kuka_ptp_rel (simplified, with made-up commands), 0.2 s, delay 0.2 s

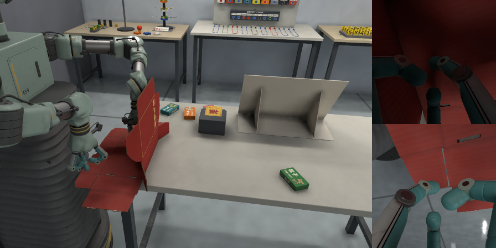R joints 98 40 -114 131 -120 85 -71, 358 -167 840, -4 0 -100, 73 -68 -3, 10, tips 0 0 146, 17 9 108, -17 9 109. L joints 87 30 -106 105 -114 61 -107, 487 35 811, 9 -36 -93, -97 -23 0, 9, tips 0 0 147, 16 -9 108, -17 -10 109. Torso joints 315. Base. Camera 808 -880 1469, -12 86 -50, 99 15 1

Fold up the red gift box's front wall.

R: PTP_REL {A1 -1.35, A2 -7.01, A3 -2.67, A4 3.05, A5 -8.13, A6 0.53, A7 -0.02}
R: GRIP(9.6)
L: PTP_REL {A1 -1.11, A2 -0.41, A3 -0.25, A4 -1.26, A5 -0.19, A6 -0.79, A7 -0.44}
L: GRIP(9.1)
